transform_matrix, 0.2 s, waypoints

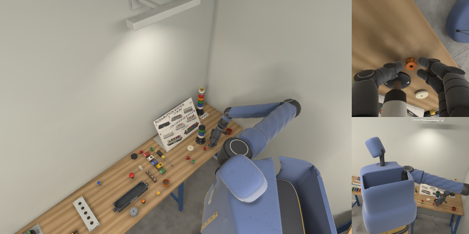R 154 -777 833, 29 12 -95, -12 99 9, 32, tips 0 -28 177, 15 26 178, -15 26 178. Base. Camera 220 346 2386, 14 -65 -75, -98 -19 -1
matrix: -0.951 -0.118 0.286 0.154 -0.086 0.988 0.125 -0.777 -0.298 0.094 -0.950 0.833; gripper: 0.032; thumb: 0.000 -0.028 0.177; index: 0.015 0.026 0.178; middle: -0.015 0.026 0.178
base: 0.000 0.000 0.000

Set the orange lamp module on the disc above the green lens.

matrix: -0.951 -0.117 0.286 0.153 -0.085 0.989 0.123 -0.777 -0.297 0.092 -0.951 0.824; gripper: 0.033; thumb: 0.000 -0.029 0.177; index: 0.015 0.027 0.178; middle: -0.015 0.027 0.178
